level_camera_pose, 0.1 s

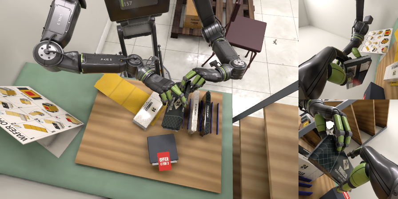R 82 593 224, 41 63 -65, 64 -71 -28, 94, tips 15 -8 124, 23 100 126, 7 102 126, -10 40 66, -22 39 60. L 133 584 277, -67 45 -58, 67 71 -22, 17, tips 15 -31 124, 23 -63 125, 6 -63 125, -10 -43 55, -22 -42 51. Base. Camera 797, -2 93 37, 100 2 0
R520648306541563435564429472094t500500500i500500500m500500500r500500500l500500500 L533646319433545442567571478017t500500500i500500500m500500500r500500500l500500500 B500500500

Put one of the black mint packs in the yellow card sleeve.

R523651305541563435564429472075t500510501i500492500m500489499 L533646319432545442567571477002t504473490i498514496m499513494l501501500
